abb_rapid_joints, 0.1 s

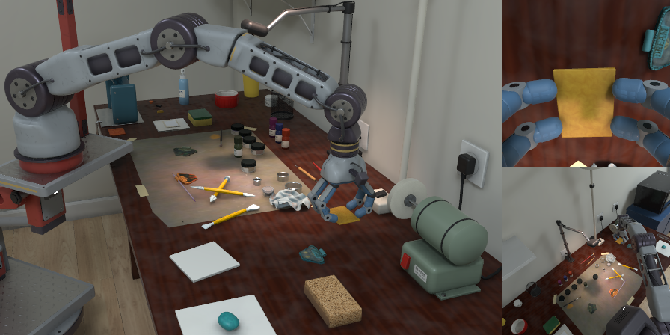R joints -6 65 47 0 66 139, 1071 76 54, 3 0 -100, -69 -72 -2, 43, tips 18 -31 132, 18 28 130, -18 29 130, -18 -30 130. Torso joints 349. Base. Camera 1383 -991 648, -41 82 -40, 89 45 0
MoveAbsJ [-5.7,65.0,47.4,0.1,65.9,139.2], vmax, fine, tool0;
g_MoveTo 43.0;
Set_thumb [18.4,-30.5,131.6];
Set_index [18.4,28.5,130.4];
Set_middle [-18.4,28.7,130.4];
Set_ring [-18.4,-29.5,130.4];
Set_torso [349.0];
Set_base [0.0,0.0,0.0];

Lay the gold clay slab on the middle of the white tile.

MoveAbsJ [-5.7,63.0,50.8,-0.3,62.8,139.4], vmax, fine, tool0;
g_MoveTo 28.0;
Set_thumb [18.4,-28.4,131.0];
Set_index [18.4,24.3,128.8];
Set_middle [-18.4,24.5,129.1];
Set_ring [-18.4,-24.3,128.4];
